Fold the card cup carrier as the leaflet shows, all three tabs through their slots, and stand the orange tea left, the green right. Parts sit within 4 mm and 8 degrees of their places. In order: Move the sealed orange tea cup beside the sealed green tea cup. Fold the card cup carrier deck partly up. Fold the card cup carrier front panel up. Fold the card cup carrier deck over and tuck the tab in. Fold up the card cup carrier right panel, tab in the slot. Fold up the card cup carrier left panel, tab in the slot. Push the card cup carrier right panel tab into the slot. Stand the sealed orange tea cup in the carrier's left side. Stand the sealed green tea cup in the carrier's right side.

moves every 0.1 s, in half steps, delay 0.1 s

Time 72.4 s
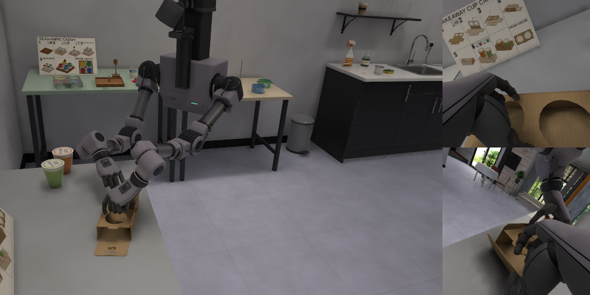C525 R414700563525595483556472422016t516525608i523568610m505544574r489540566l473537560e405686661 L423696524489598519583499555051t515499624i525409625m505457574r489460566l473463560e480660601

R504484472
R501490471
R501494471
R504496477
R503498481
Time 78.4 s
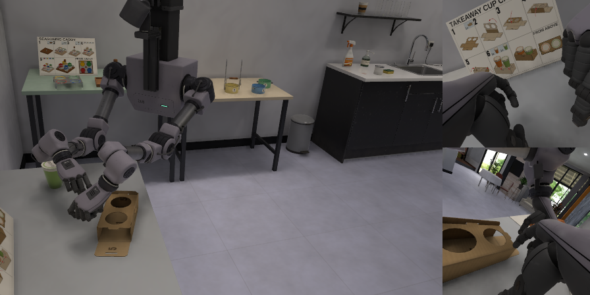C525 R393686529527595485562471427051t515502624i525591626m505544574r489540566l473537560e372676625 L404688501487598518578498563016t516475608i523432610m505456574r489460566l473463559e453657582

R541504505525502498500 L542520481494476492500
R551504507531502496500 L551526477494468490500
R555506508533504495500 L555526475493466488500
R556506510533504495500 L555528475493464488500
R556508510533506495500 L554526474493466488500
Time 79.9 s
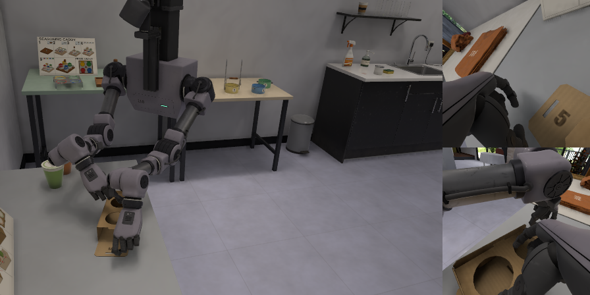C525 R416688535533590528556505417051t515502624i525591626m505544574r489540566l473537560e383666616 L439705485507600506514493599016t516475608i523432610m505456574r489460566l473463559e459665583

hold
hold
hold
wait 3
R499514498 L500506500
R499528498502500499500 L499514498
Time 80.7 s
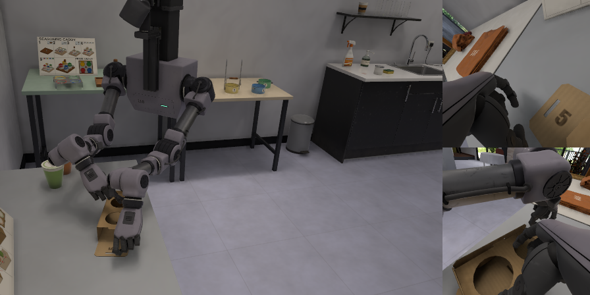C525 R416688535533590528556505417051t515502624i525591626m505544574r489540566l473537560e383666616 L439705485507600506513493599016t516475608i523432610m505456574r489460566l473463559e458665584

R500536500 L500524500
R500534500 L499528498
R499528503 L500526500
R500524506 L500520500
R500518506 L500516500
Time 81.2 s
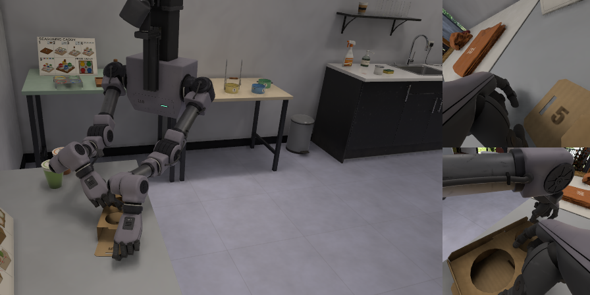C525 R415696535534590529556505417051t515502624i525591626m505544574r489540566l473537560e382668618 L439711484507600506513493599016t516475608i523432610m505456574r489460566l473463559e459665584

R501520508500500500500 L500516500
R500520511 L500516506
Rt499501500 L499512513
L499508520
Rt498501500 L500504522
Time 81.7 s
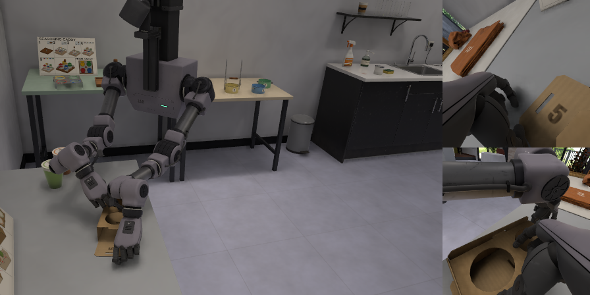C525 R415696535534590528557505418051t516501624i525591625m505544574r489540566l473537560e382668618 L438714484507600506513494599016t516475608i523432610m505456574r489460566l473463559e459666585

Ri500499500 L500504522
L499504520
L499504520
L501502517
Rt497501501i500498501 L501498513
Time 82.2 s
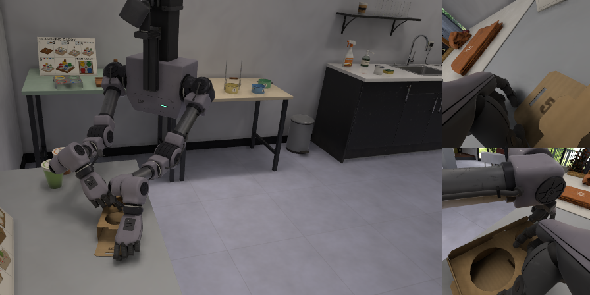C525 R415696535534590529557505418051t516502624i525592625m505544574r489540566l473537560e382668618 L438714488507600505513494599016t516475608i523432609m505456574r489460566l473463559e459671588

L499492509
L499484507
L499480509i500503499
Rt499505500i500494500 L498476512506502500500
Rt500516500i499484500m500500497r500500497l500500498 L498472512513502499500i500504498
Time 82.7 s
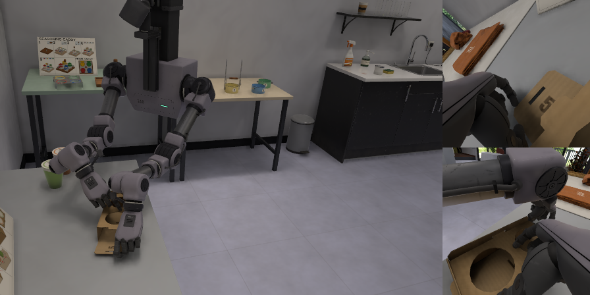C525 R415696535534590529557505418051t516502625i524591626m505544574r489540566l473537560e382668618 L438710490507600506513493599018t516475608i523429611m505456574r489460566l473463559e458671588

Rt500527499i498474498 L499470513514500498500
Rt501529498i498473497m500500497r500500497l500500497 L499470518514500498500i500504498
Rt499519499i499485499m500500497r500500497 L498472522516500498500i500504499
R505522507t498509499i501504501m500500497l500500498 L499474524516500498500
Rt495488499i502525502m500500504r500500504l500500503 L501476528512500497500t500501500m500500499
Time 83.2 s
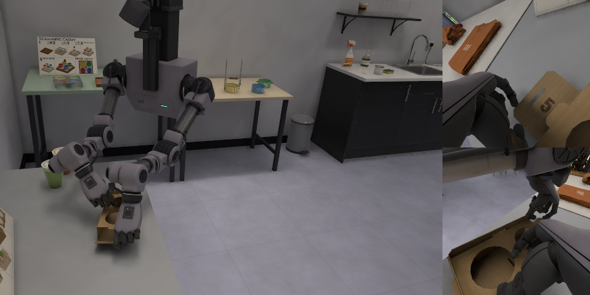C525 R414696535533590529556506418029t519512625i522567624m505544570r489540562l473537556e382668618 L438702493508598518513481597013t515472608i523432609m505456574r489460566l473463559e457665585

Rt495487499i503528501 L500480532507502497500t501497499i500504499m500500497r500499498l500499498
Rt494486499i503532500 L500484532t500501500i500499501m500501500r500499500l500500501
Rt493485499i503537499r500500501 L500486532502500499500m500500501r500500501l500500501
Rt496493499i504536497 L502488532i500496502
Rt501502500i503524495 L501490530
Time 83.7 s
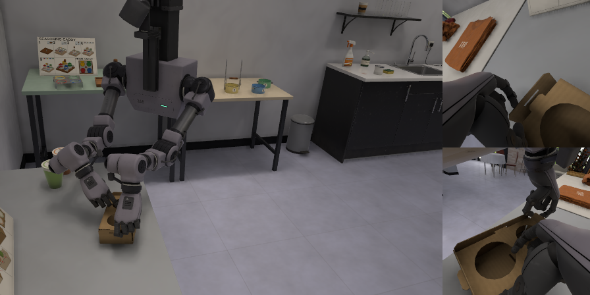C525 R415696535534590528557505418052t513498624i524586626m505544574r489540566l473537560e382669618 L437697500510597523514476596014t516474608i523433609m505457574r489460565l473463560e456668587

Rt502505501 L499496529
Rt503506500i501512496 L495500526i499507498
Rt503507501i501511497 L496502521i499512496
Ri501511497 L494504518i499517495
Rt503508501i501511498 L495506515i498520494
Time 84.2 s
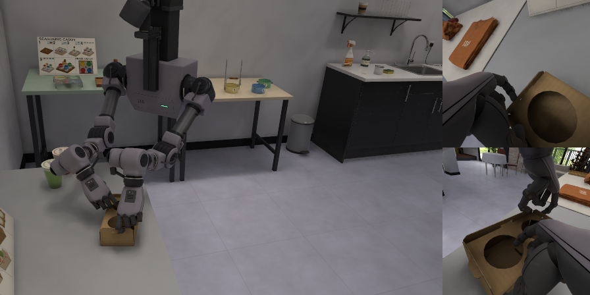C525 R415698537534589529558505418057t513498624i525595625m505544574r489540566l473537560e383670619 L438695505509597522512477597024t516476608i524418613m505456574r489460566l473463560e455671591

Ri501511498 L495506515i498523493
Rt504510501i501511498 Li498525492
Rt504511501 Li498527490
Rt504512501i501512497 Li498529489
Rt504513501i501512497 Li498530487
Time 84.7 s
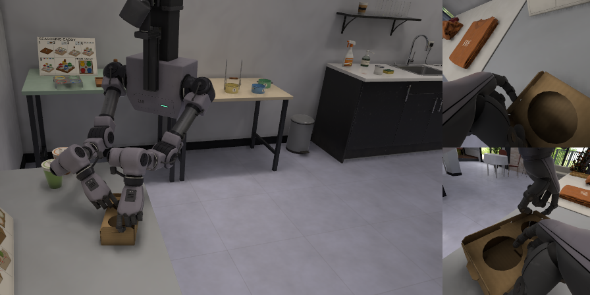C525 R416698537534589529559504419056t513497624i525592626m505544574r489540566l473537560e383670619 L438695506509597522512477597022t516476608i524420613m505456574r489460566l473463560e454672591

Rt505514501 L495504513i498530486
R499494487t505515501 L495500513i498530485
R497486482t506516501 L495492513i498530484
R496474480t507517501 L493476509
R497462482t508517501 L494462507
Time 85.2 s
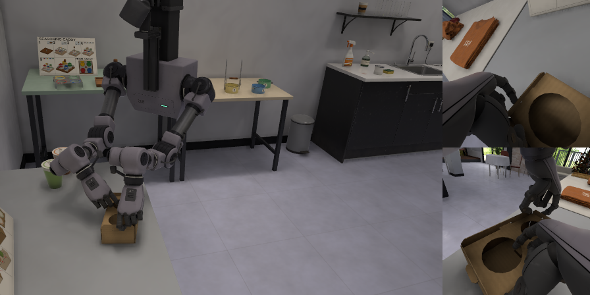C525 R416697537534589530560504420053t512497624i524587626m505544574r489540566l473537560e382669618 L438694506509597521511478597020t516475608i523425611m505456574r489460566l473463560e454671591

R499462487t504511500i502524497 L493460505
R505462491t498494500i503530497 L495470504i499513493
R507470491t496490500i503533496 L495486504i500506497
Rt496490500i503534494 Li500501501
Rt498494500i504534493 Li500498504
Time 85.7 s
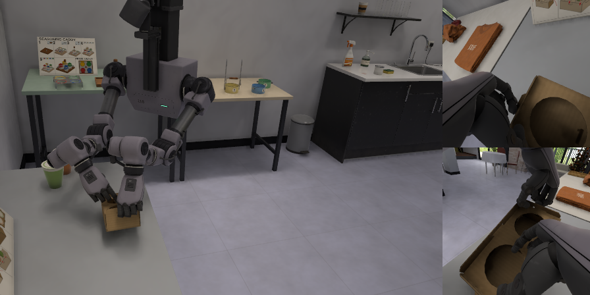C525 R415690536533589530557507418042t517506625i524581626m505544574r489540566l473537560e382666616 L438684505509597522512477596008t516475608i522447597m505456574r489460566l473463560e454666587

Ri504535492 Li500496506
Ri504535491 Li500495508
Ri504536491 Li500495508
Ri504536490 Li500497507
Ri504535490 Li500499506
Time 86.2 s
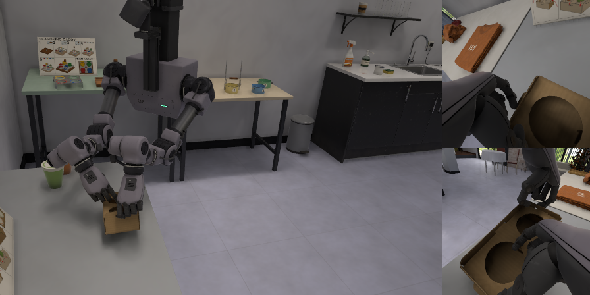C525 R415690536533589531557507418049t515502625i524588626m505544574r489540566l473537560e382666616 L438684505509597522512477597016t516475608i523432607m505456574r489460566l473463560e454667587

hold
Ri503530490 L495508509i499509500
Ri503527490 Li499515497
Ri503525491 Li499518495
Li498520493
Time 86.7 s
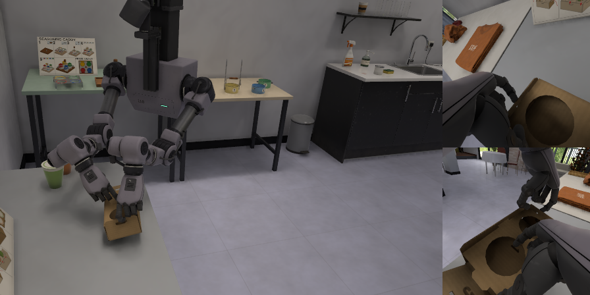C525 R415689536533589530557507418052t515502625i525594626m505544574r489540566l473537560e382666616 L438684505509597522512477597022t516476608i524420615m505456574r489460566l473463560e453667588

Ri503524492 Li498522492
Li498523491
Ri503524492 Li498523490
Li498521490
Li498520491
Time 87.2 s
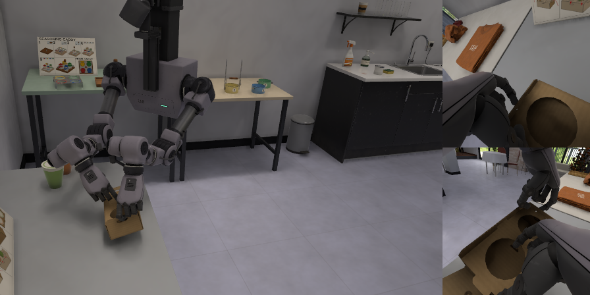C525 R415690536533589531557507418050t515502625i524590626m505544574r489540566l473537560e382666616 L438684505509597521512478597018t516475608i523428611m505456574r489460566l473463560e454667588

hold
Ri503530492
Ri503531492 Li499512496
Ri503532492 Li499510497
Ri503533492 Li499509499
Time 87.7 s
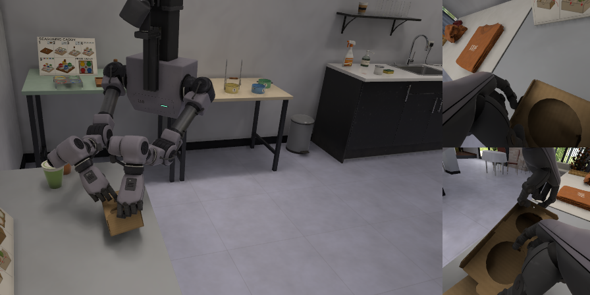C525 R415690536533589531557507418049t515502625i524587625m505544574r489540566l473537560e382666616 L438684505509597522512477597014t516475608i522437606m505456574r489460566l473463560e454667587

Ri503533491 L493514509i499508500
R504488490i504534490 L493518509i499507500
R504492490 L493526509i499507499
R505496491 L495532509i499507499
R505500491 L495536509i499508498
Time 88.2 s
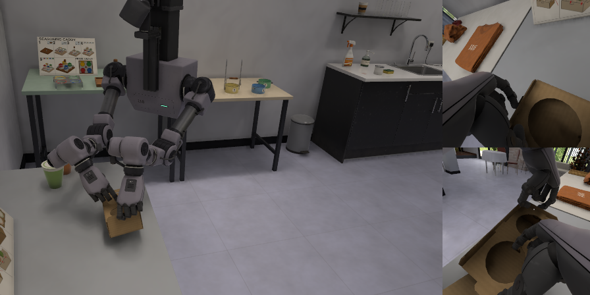C525 R415690536533589531557507418049t515502625i524588627m505544574r489540566l473537560e382666616 L438685504509597522512477597015t516475608i523434609m505456574r489460566l473463560e454667588

R503502492 L496538506i499509497
R503502492i503531490 L496538506
R501504493 L496538506i499512495
R503504492i503528490 L496536506
R501502491i503527491 L496536506i499513495
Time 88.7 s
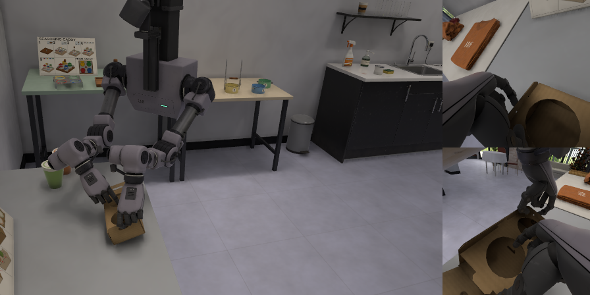C525 R415693536533589531557507418052t516502625i525592626m505544574r489540566l473537560e382668617 L438693504509597522512477597018t516475608i523430611m505456574r489460566l473463560e455670589

R501502493t499500499i503525491 L496534506i499512496
R501500493i503525492 L496532506
R502498495i502524492 L497530508i500507499
R500496496 L497526508i500504501
R500494496i502523493 L495524509i500502502
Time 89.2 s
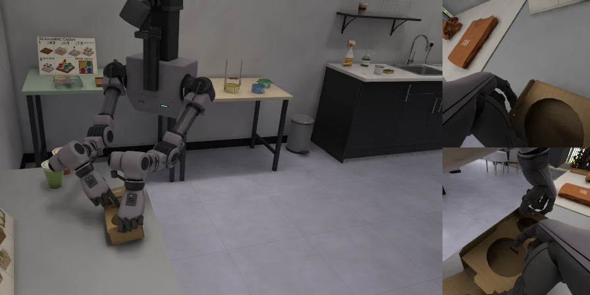C525 R415696537532589531558508419053t515501624i525594625m505544574r489540566l473537560e382669618 L439698503509597522512477597013t516475608i522439605m505456574r489460566l473463560e456671590

R500492496t498502501 L494518507i500500503
R501494497t499502501i502519494 Li500501502
Rt499502501i502518495 Li500500502
Ri502516495 Li500499503
Ri501514496 Li500498503
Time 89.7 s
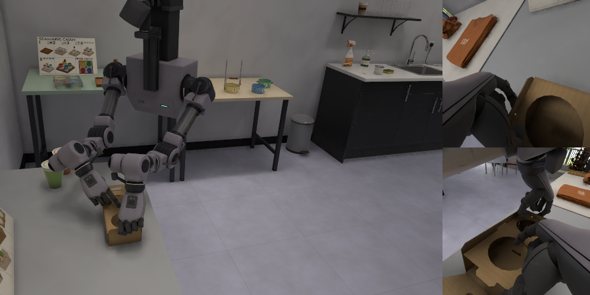C525 R414695537533590529557506418054t514502625i525598624m505544574r489540566l473537560e382670619 L439699503509597522512477597014t516475608i522436608m505456574r489460566l473463560e456671590

Rt501500500i501512497 Li500498503
R501498497i501511497 Lt500502500i501496503
R501500502i501509497 L494512507t500505500i501491503
R498502505i501508498 L495512504t499508501i501486503
R497502510i501506499 L496510502t500506500i502484503
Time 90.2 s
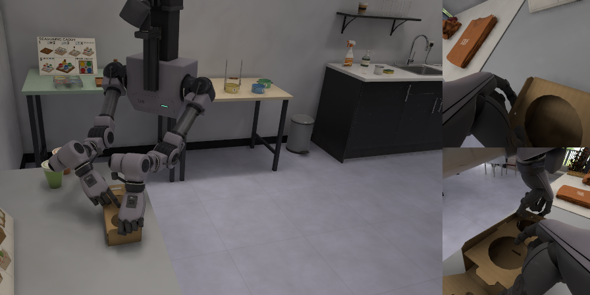C525 R414695537534590529557505418055t515502625i526601623m505544574r489540566l473537560e382671619 L439699503509597522513477597021t516480608i523431608m505456574r489460566l473463560e456671590

R495500513i500501500 L498508501t500504500i501485503
R495498515i500495501 L500508500i501486503
R495498513i499489502 L502508499i501488503
Ri499489502 L502508499i501489503
L500508500
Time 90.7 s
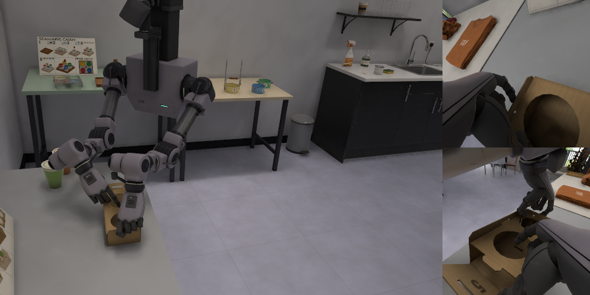C525 R413695540534590528556505417052t515503625i525595625m505544574r489540566l473537560e382673621 L439699502509597522513477596029t515484608i524422609m505456574r489460566l473463560e456671589

Ri500496501 Li501491503
Li500500501
R500498500i500499500 Li499508499
Li499509498
R500498500 L501498497
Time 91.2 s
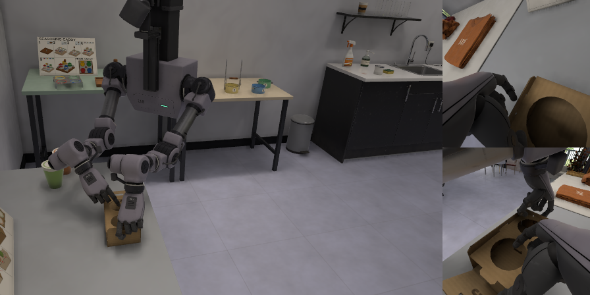C525 R413695540534590529556505417050t515502625i524591626m505544575r489540566l473537560e382673621 L439700503509597523513476596031t515484608i524420611m505456574r489460566l473463560e456671589

R500498500
hold
R502498499
hold
hold
R500494500 L500494500t500504503i500497503
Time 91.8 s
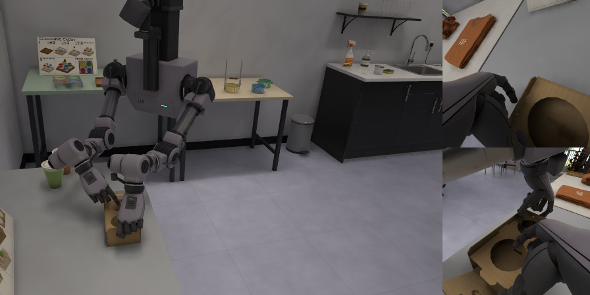C525 R413694540534590529556505417050t515502625i524591626m505544575r489540566l473537560e383673621 L439699502510597523513476596029t515484608i524423610m505456574r489460566l473463560e456670589

R500486500 L500486500t500507508i501493508
R495474498496500502500 L500472500t499510513i500493511
R486464497488498503500 L500458500t499510513i500493512
R475470497478496505500 L485456495498506505500t500507508i500493508
R465488495471496508500 L467464492496512510500
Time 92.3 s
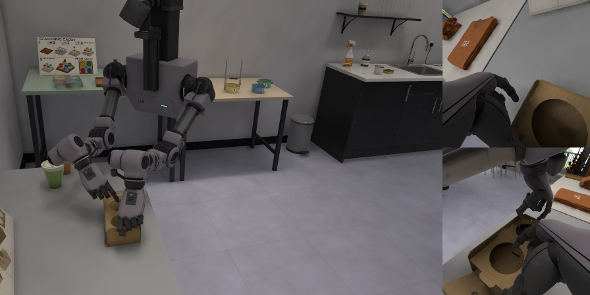C525 R411688539533591524557501418050t515502625i524591626m505544575r489540566l473537560e382673621 L439693502509597522514477596046t514495623i524413623m505456574r489460566l473463560e456668587

R459502495467496509500 L448478489493518516500t500502501i500497501
R456506494464498508500 L436490487492522518500t500501500
R456506494462498507500 L429496486492526523500t500501500
R456508492462500507500 L429500486493528525500
R465508495470500506500 L431502485495526524500
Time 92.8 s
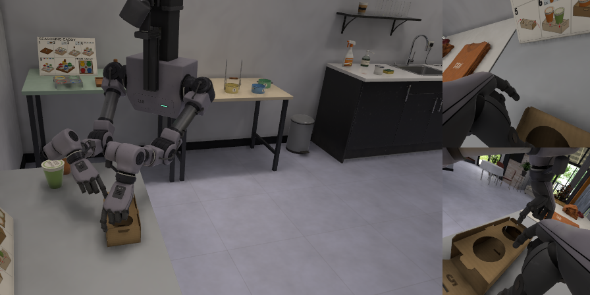C525 R401689537526596498559482422050t515502625i524591626m505544575r489540566l473537560e379679627 L425689499499599516532485594050t515498624i525409625m505456574r489460566l473463560e453665586

R472508496478502505500 L430502483495528524500
R483504496486502503500 L437502485496524521500
L453502487499518518500
L473502492500510511500
hold
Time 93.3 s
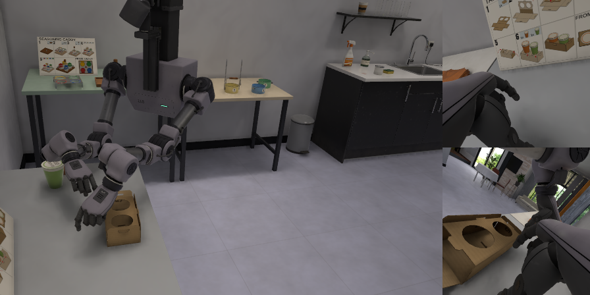C525 R395690535523595480559470425050t515502625i524591626m505544575r489540566l473537560e376683632 L408689495483597515554496584050t515498624i525409625m505456574r489460566l473463560e452658582

hold
hold
hold
hold
R500502500 L500502500
hold
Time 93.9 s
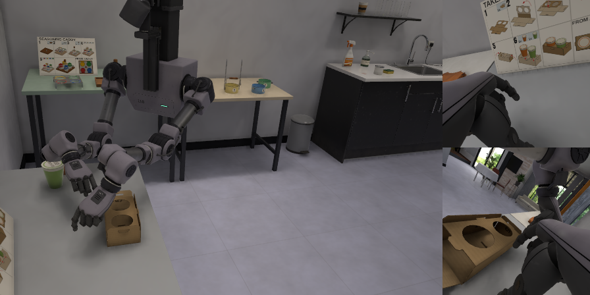C525 R395690535523595481559471425050t515502625i524591626m505544575r489540566l473537560e376683632 L407689495483597515555497584050t515498624i525409625m505456574r489460566l473463560e452658583

R500502500 L501502502
hold
hold
hold
B496504498
B489512493
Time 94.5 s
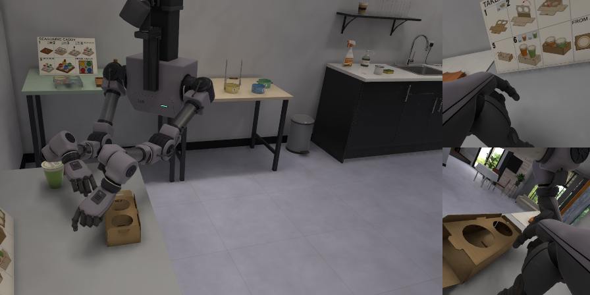C525 R395690535523595481559471425050t515502625i524591626m505544575r489540566l473537560e376683632 L407689495483597515555497584050t515498624i525409625m505456574r489460566l473463560e452659583

B479522486
R508504503499500498500 B470531480
B462539475
B458544472
B456547471
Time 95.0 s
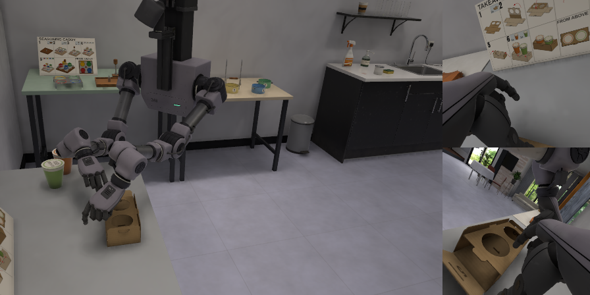C525 R405690546522595479554470422050t515502625i524591626m505544575r489540566l473537560e389684642 L414689505484597516560497580050t515498624i525409625m505456574r489460566l473463560e462659589

B457547471
B460543473
B465537476
B473528482
B482518488
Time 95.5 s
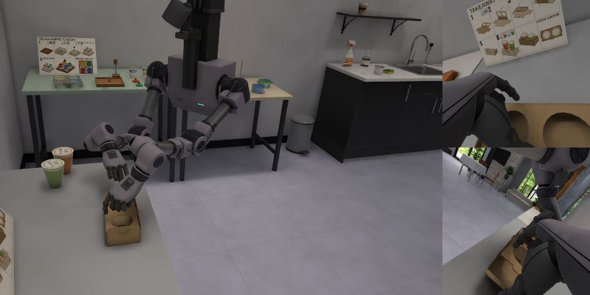C525 R422691562520595477546470417050t515502625i524591626m505544575r489540566l473537560e418684661 L427690521486597518568497574050t515498624i525409625m505456574r489460566l473463560e485659600

L495498498
hold
hold
hold
hold
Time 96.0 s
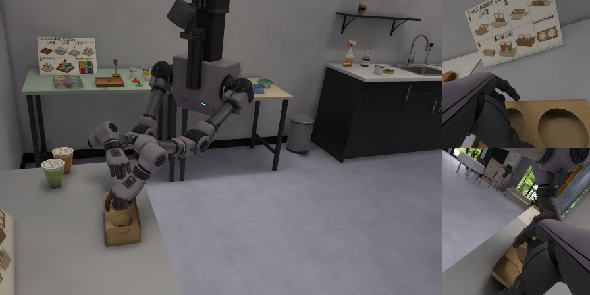C525 R422690563520595476546470416050t515502625i524591626m505544575r489540566l473537560e420684662 L426689521485597518568497573050t515498624i525409625m505456574r489460566l473463560e486659600

hold
hold
hold
Rt500502499i500496497
R501502502t500505494i500493492
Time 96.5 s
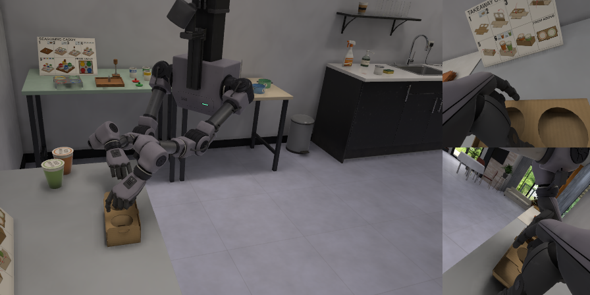C525 R422690563520595476546470416050t515502625i524591626m505544575r489540566l473537560e420684662 L427689521485597518568497573050t515498624i525409625m505456574r489460566l473463560e486659600

Rt500508489i499490488
R498502501t500510486i499490487
R498502501503498501500t500510489i499490492
R499502503t500510494i499491496
R499502503t500510497i499492499
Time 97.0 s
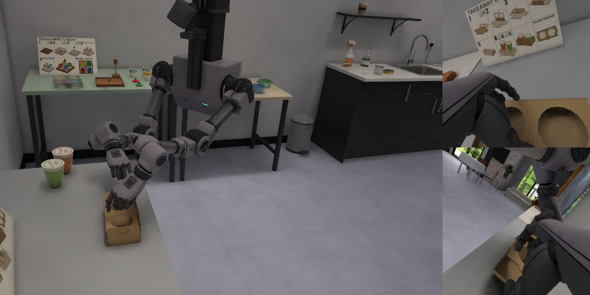C525 R422691563520595478546471416028t516516610i523575610m505544575r489540566l473537560e420684662 L427689522486597518568497573050t515498624i525409625m505456574r489460566l473463560e486659600

Rt500509497i499492497m500500499r500500499l500500499
R499502503t500501500i500499500m500500499r500499500l500501500
R498502501t500501500i500500501m500499500r500499500l500501500
R498502501i500501501m500500501r500500501l500500501
R499502503503498501500t501508498i499490496m500500499r500501498l500500499
